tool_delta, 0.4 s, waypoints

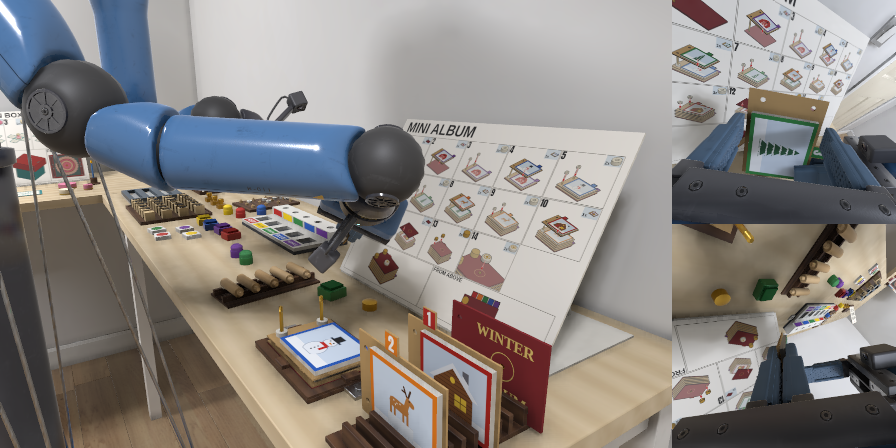R 16 185 662, -14 51 85, -90 -43 11, 7. L 21 136 720, 90 42 -11, 5 -35 -94, 88. Base. Camera 317, 0 26 97, 100 2 0

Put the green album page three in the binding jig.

R500500500500500500499 L501501511499500500500 B500500500
